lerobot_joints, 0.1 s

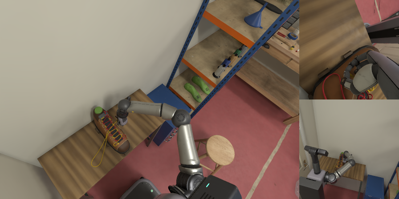R joints 112 38 54 81 120 68 22, 573 -159 113, 59 22 -77, -79 -3 -61, 0, tips 15 32 90, 17 44 92, 6 37 56, -8 35 50. Torso joints 783. Base. Camera 251 88 1043, 27 -46 -84, -68 -71 17
{"j1.pos": 112.5, "j2.pos": 38.2, "j3.pos": 53.9, "j4.pos": 80.8, "j5.pos": 119.5, "j6.pos": 67.8, "j7.pos": 21.8, "grip.pos": 0, "thumb_x.pos": 14.7, "thumb_y.pos": 31.8, "thumb_z.pos": 90.3, "index_x.pos": 16.6, "index_y.pos": 43.6, "index_z.pos": 91.8, "middle_x.pos": 5.5, "middle_y.pos": 37.1, "middle_z.pos": 56.2, "ring_x.pos": -8.1, "ring_y.pos": 34.6, "ring_z.pos": 49.9, "t1.pos": 782.7, "forward.pos": 0.0, "left.pos": 0.0, "turn_left.pos": 0.0}

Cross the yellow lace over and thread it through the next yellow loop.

{"j1.pos": 110.3, "j2.pos": 39.7, "j3.pos": 53.3, "j4.pos": 76.0, "j5.pos": 123.1, "j6.pos": 75.2, "j7.pos": 16.0, "grip.pos": 1, "thumb_x.pos": 14.7, "thumb_y.pos": 33.9, "thumb_z.pos": 89.3, "index_x.pos": 17.0, "index_y.pos": 40.4, "index_z.pos": 89.2, "middle_x.pos": 5.5, "middle_y.pos": 37.0, "middle_z.pos": 55.7, "ring_x.pos": -8.1, "ring_y.pos": 34.6, "ring_z.pos": 50.0, "t1.pos": 782.7, "forward.pos": 0.0, "left.pos": -0.2, "turn_left.pos": 0.0}
